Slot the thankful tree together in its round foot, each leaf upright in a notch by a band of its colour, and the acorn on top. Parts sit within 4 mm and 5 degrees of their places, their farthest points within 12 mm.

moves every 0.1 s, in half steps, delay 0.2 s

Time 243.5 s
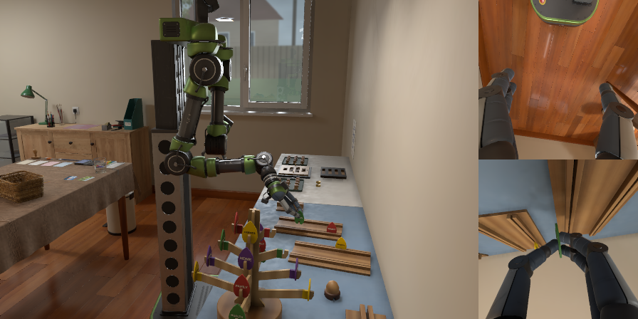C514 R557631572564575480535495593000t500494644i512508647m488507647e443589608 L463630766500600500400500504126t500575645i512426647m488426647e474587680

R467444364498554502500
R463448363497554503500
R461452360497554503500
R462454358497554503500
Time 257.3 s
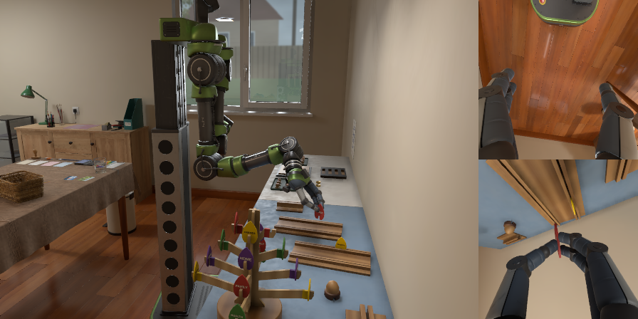C514 R566612537550575456568497573000t500493643i512507646m488506646e474594604 L463630766500600500400500504126t500575645i512426647m488426647e474587680

R426450373498552502500
R426450371498552502500
R426450371497552503500
R426450371497552503500t500528482
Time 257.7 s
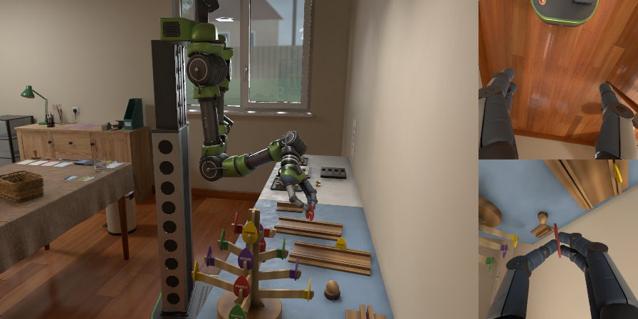C514 R555604517536575444585498552000t500493643i512507646m488506646e482593598 L463630766500600500400500504126t500575645i512426647m488426647e474587680

R429450369497552503500
R431448370497552503500
R431446368498550502500
R433444368498550502500
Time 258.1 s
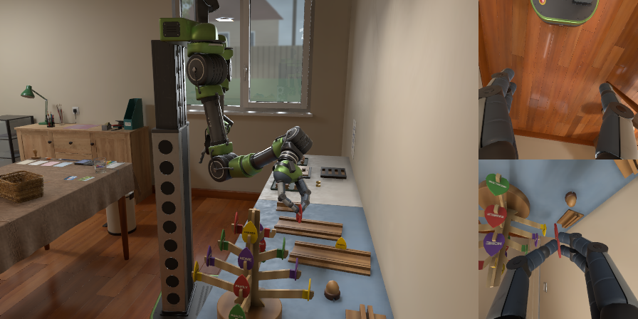C514 R544597497518575436596500527000t500493643i512507646m488506646e492590587 L463630766500600500400500504126t500575645i512426647m488426647e474587680

R436442371498548502500
R442438374500546502500
R453438387500536502500
R464442406500526502500
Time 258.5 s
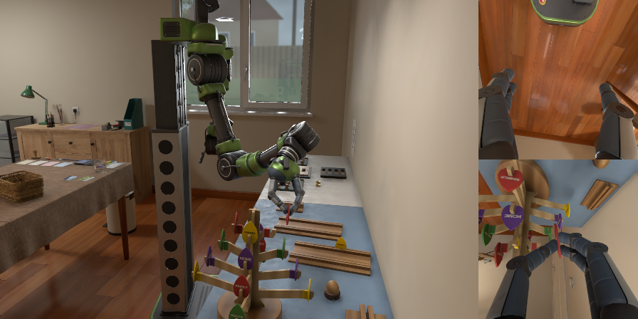C514 R534589476500574433600501501000t500493643i512507646m488506646e501583571 L463630766500600500400500504126t500575645i512426647m488426647e474587680

R474456433498516502500
R481470457
R484494480m500474484
R483512494
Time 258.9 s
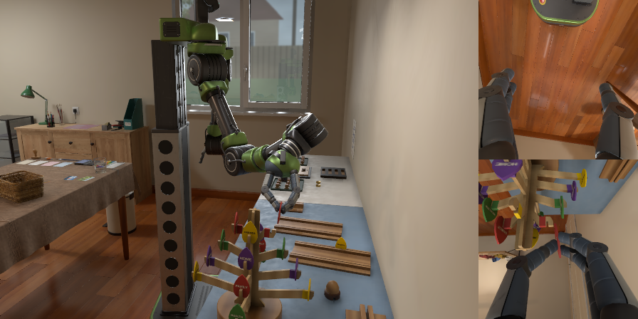C514 R528580461489574434599502486000t500493643i512507646m488506646e505575559 L463630766500600500400500504126t500575645i512426647m488426647e474587681

R485518501
R489516502
R495510503
hold
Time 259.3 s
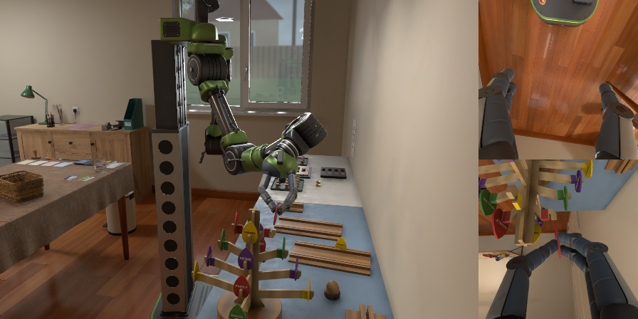C514 R526582460489574433599502485000t500493643i512507646m488506646e504576559 L463630766500600500400500504126t500575645i512426647m488426647e474587681

hold
hold
hold
R498498502t500527483i500474485
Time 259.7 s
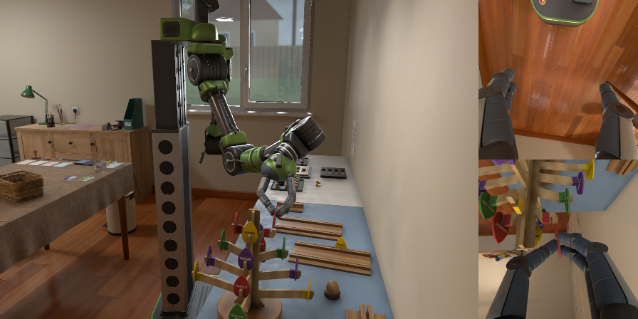C514 R526583460489574433599502486000t500493643i512507646m488506646e504576560 L463630766500600500400500504126t500575645i512426647m488426647e474587680

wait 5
R497496505
hold
hold
hold
hold
R495500505500500498500
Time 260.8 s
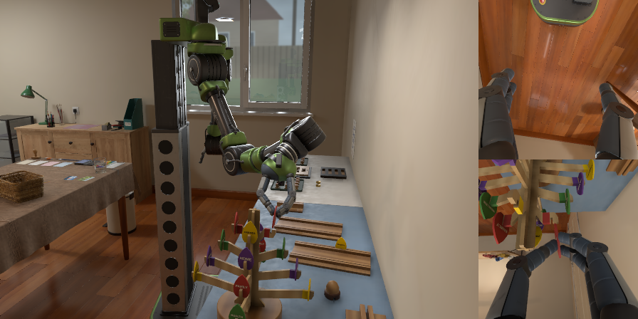C514 R526583460489574433599502486000t500493643i512507646m488506646e504576560 L463630766500600500400500504126t500575645i512426647m488426647e474587680

R493502505500498498500
R491506504501498496500
R491508504
R491510504
R491512504498500498500
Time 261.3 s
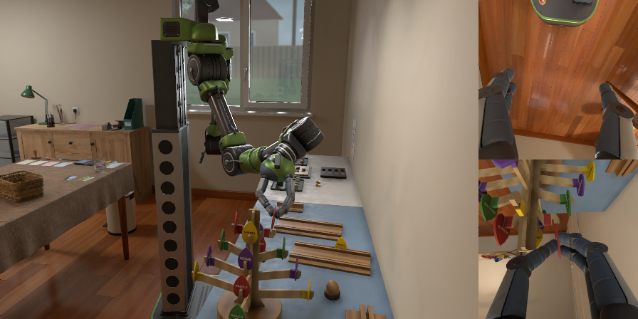C514 R525584460490574433599501486000t500493643i512507646m488506646e503577560 L463630766500600500400500504126t500575645i512426647m488426647e474587680

R491512504499500496500
R493512505497500495500
R493512505497500493500
R493512503
